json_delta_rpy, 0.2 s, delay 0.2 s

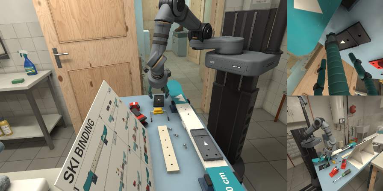R 406 -194 48, -38 -43 -81, 54 61 -58, 85. Base. Camera 960 476 471, -49 -75 -45, -81 58 -7

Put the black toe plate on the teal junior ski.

{"arm": {"position": {"x": 0.1, "y": -0.1, "z": -3.7}, "rotation": {"roll": 0.2, "pitch": -0.1, "yaw": 0.0}}}
